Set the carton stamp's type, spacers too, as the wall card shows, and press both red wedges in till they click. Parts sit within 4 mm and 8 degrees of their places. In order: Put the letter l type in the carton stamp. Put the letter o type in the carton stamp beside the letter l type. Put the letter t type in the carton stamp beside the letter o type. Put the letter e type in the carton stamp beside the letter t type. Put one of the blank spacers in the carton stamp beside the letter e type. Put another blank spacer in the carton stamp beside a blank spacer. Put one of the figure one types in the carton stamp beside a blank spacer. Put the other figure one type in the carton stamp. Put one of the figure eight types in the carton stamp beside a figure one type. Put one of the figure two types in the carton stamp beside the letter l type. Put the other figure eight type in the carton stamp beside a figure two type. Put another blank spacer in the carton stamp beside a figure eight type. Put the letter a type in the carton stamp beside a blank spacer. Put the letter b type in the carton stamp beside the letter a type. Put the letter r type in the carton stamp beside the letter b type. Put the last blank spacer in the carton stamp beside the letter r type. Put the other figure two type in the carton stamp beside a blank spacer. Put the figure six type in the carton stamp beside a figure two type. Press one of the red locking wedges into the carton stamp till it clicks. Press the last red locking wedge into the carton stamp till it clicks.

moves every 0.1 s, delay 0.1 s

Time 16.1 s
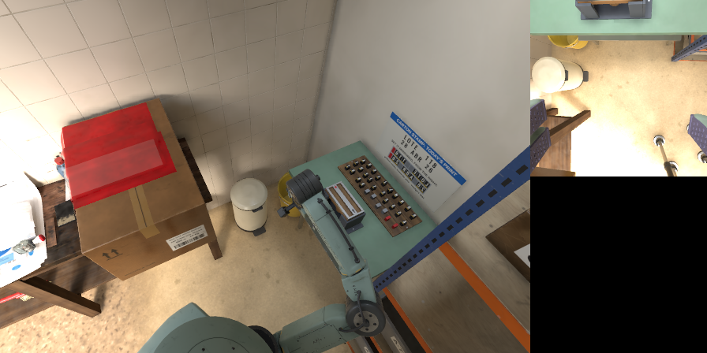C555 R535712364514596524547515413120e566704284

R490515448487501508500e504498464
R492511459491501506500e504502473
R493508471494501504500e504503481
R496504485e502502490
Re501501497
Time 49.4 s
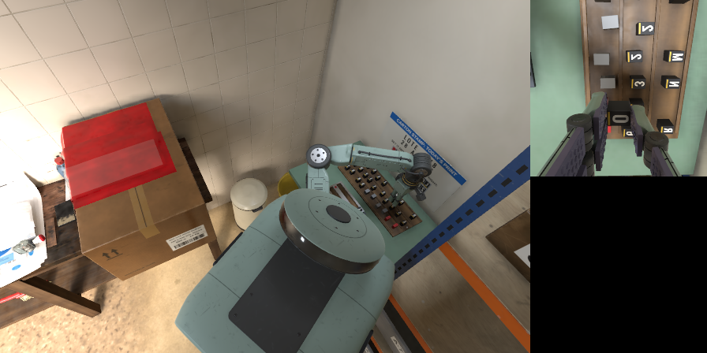C555 R640769408503600501589497545022e553720423

R445481492500500500500e446496490
R444482492500500500500e446500488
R445488493e447506487
R446494493500500500500e447511485
R454502494e456514486
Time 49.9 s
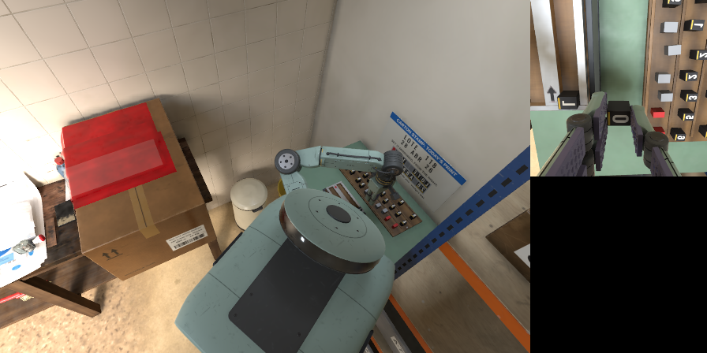C555 R611761404505600503589495545022e524718418

R466508495e467514489
R482513497e482511495
R493515499
R499510500
R500504500
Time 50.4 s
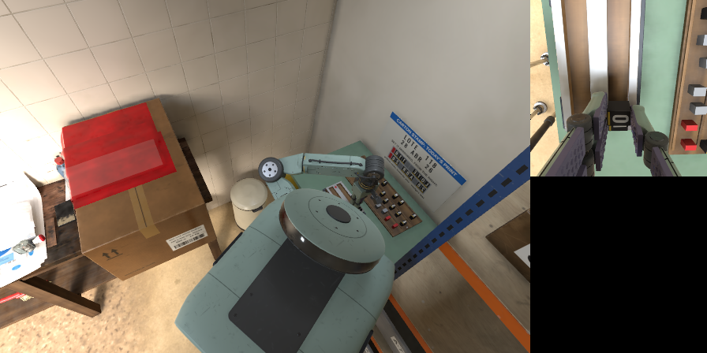C555 R599766402504600502589495545022e509725413

hold
hold
R501501500
R501502499
R501504498
R501505499
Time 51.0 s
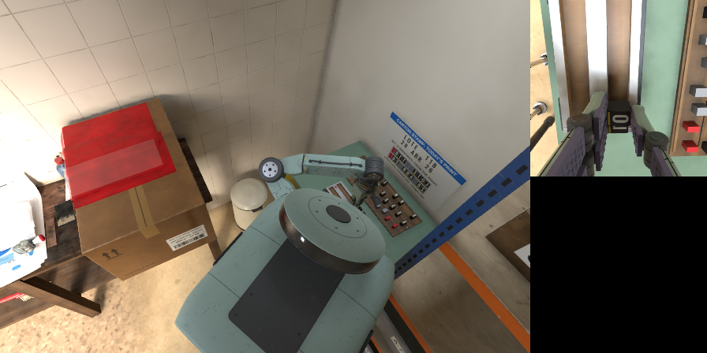C555 R599767402504600503589495545022e510725413

R501506500
R500506500
R500505500499501500500
R501504500498501502500
R502503500498500503500
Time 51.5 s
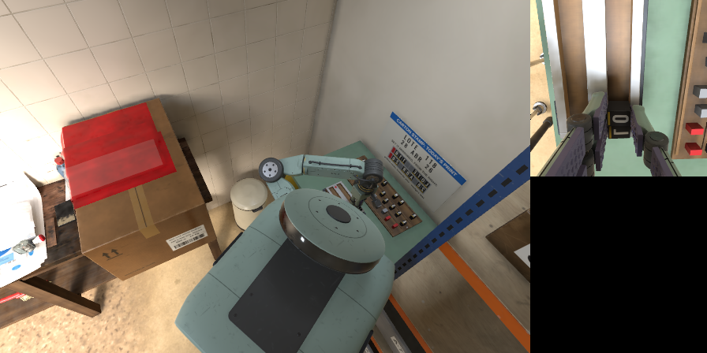C555 R600770401504600502590496544022e509727414

R502502499499500503510
R501501499500500501508
R501501499500500500500
hold
hold
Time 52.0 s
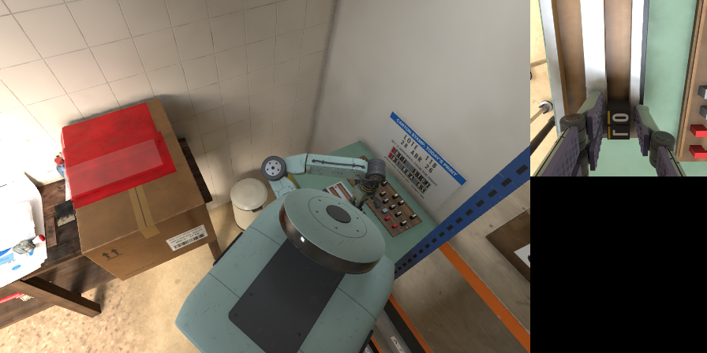C555 R600771401501600500590499544030e512726415

hold
R500490501
R501482504
R504483516
R507490531
R511496545
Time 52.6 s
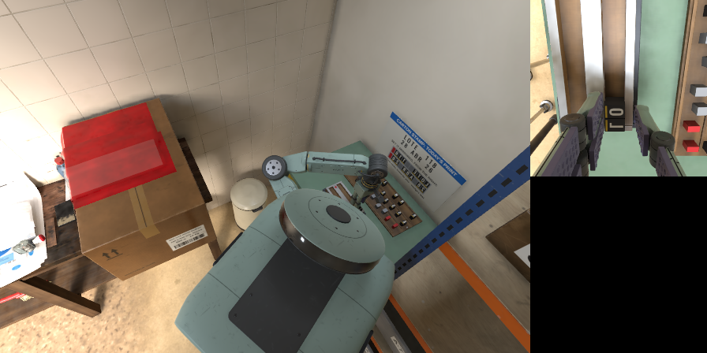C555 R601766402501600500590499544030e513724415

R513500554e514503508
R514506558e516504509
R514510558
R514514559
R514516558
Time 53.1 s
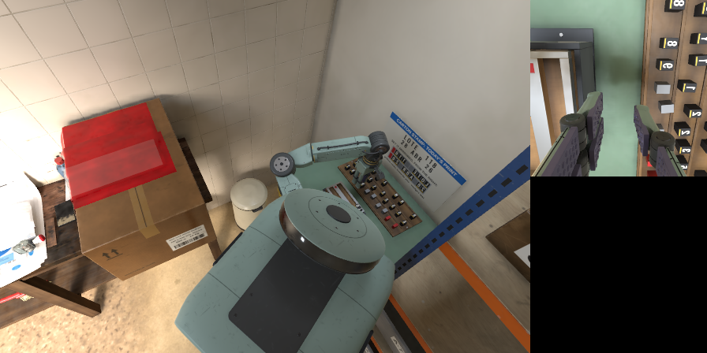C555 R608766431501600499590500544030e521727420

R514517557e525509511
R514518556e526508510
R514518556e529509510
R513519554e530509509
R511524544
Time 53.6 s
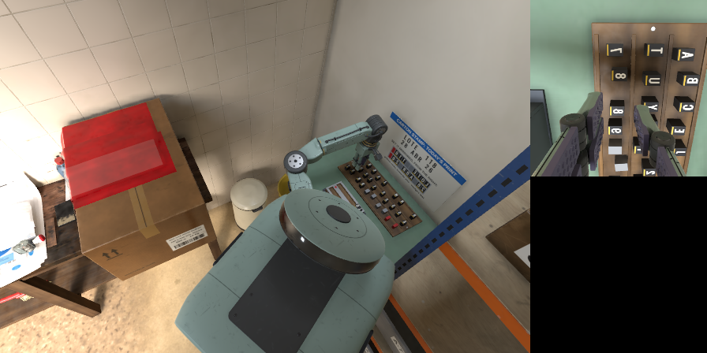C555 R615775461500600499590500544030e534733426

R508528532502500500500
R504526517
R502520506
R501511501
R500504500
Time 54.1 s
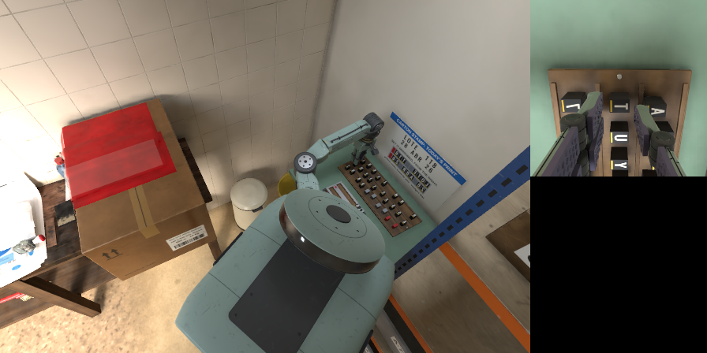C555 R618786476500600499590500544030e543740428

hold
hold
hold
R500502500
R500504500
R500506500
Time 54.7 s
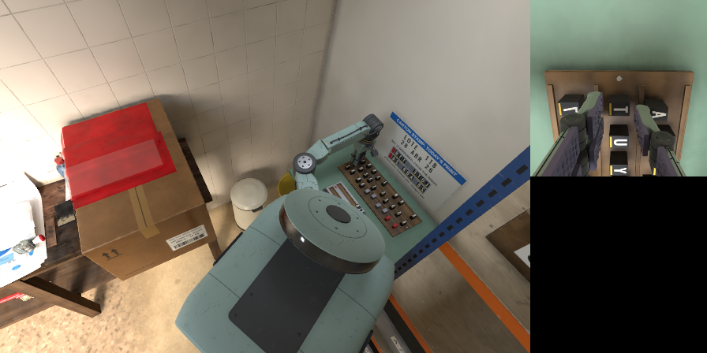C555 R618788476500600500590500544030e542740428

R500506500
R500506500
R500506500
R500505500500500500487
R500504500
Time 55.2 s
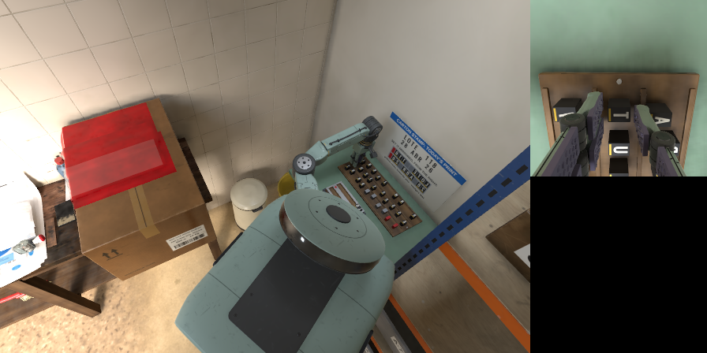C555 R618791476500600500590500544030e542742429

hold
hold
hold
hold
hold
R500488500
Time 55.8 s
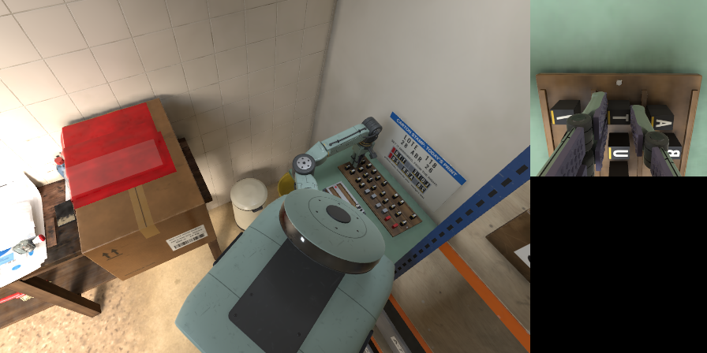C555 R618793476500600500590500544022e542743429

R500476499e502485498
R498466492e498478496
R495464481
R490467466
R486472454500500499500
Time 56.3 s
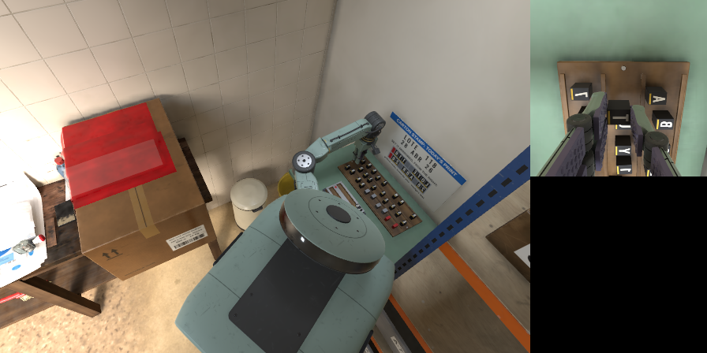C555 R617780472500600501590499544022e540735427

R483476447e466488489
R483478446499500499500e470487488
R484478445e472487487
R484479445499499499500e475489487
R484481444499499499500e475490486
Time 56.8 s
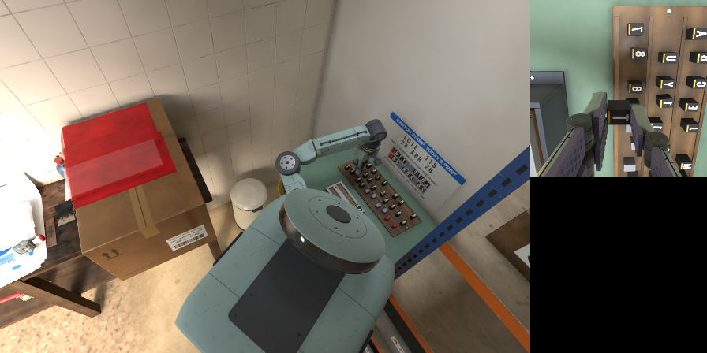C555 R609767445502600502590497544022e523729421

R483485443499500499500e477491486
R483491443e478494487
R483496443499500499500e479496487
R486503453e484499490
R489508463
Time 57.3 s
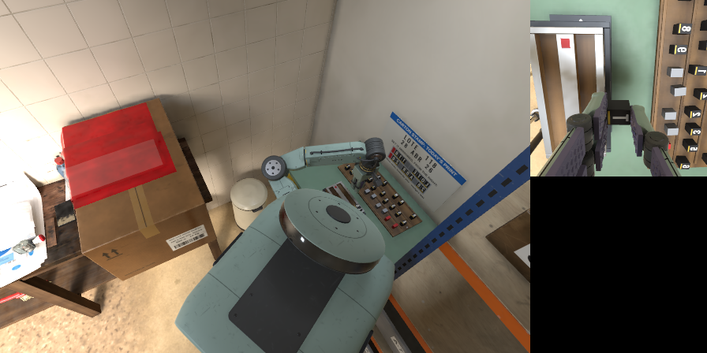C555 R601760416505600503589494545022e511724414

R494513479
R498515492
R500511499
hold
hold
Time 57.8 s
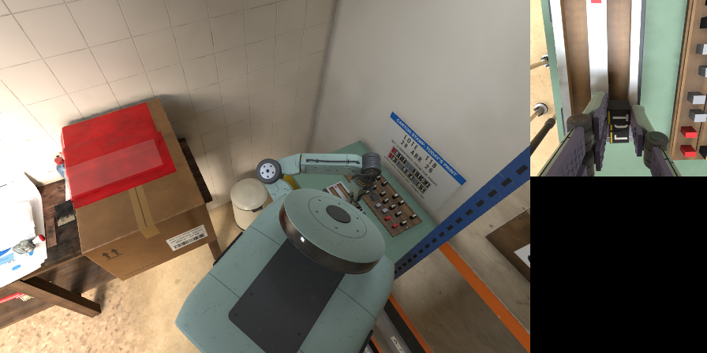C555 R598766405505600502589495545022e507726412

hold
R501501499
R501502499
R501504499
R500505499
R500506499
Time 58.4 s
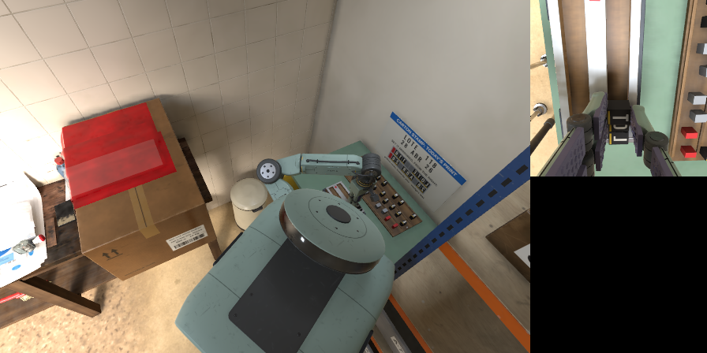C555 R598767405505600502589495545022e507727412

R500506500
R501505500500500501500
R501505501499500503500
R501504500499500503500
R502502499499500502510
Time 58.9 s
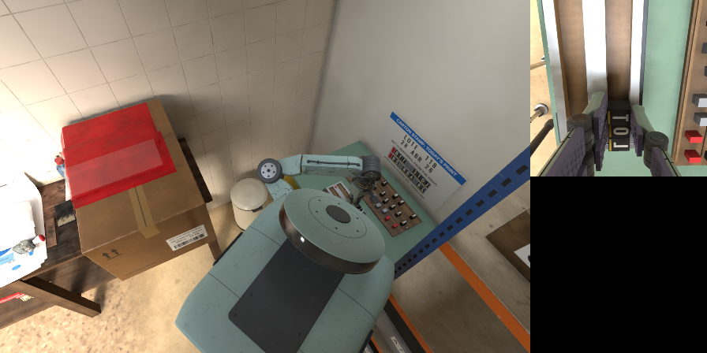C555 R598770405503600501589497545022e508727413

R502500498499500501508
R501500499
hold
hold
hold
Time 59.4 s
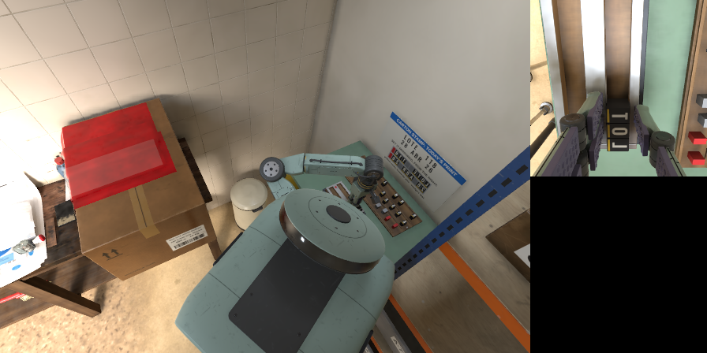C555 R599770404501600500589499545030e510727414

R500491501
R503482503
R512483513
R522491525
R532499537e531495513
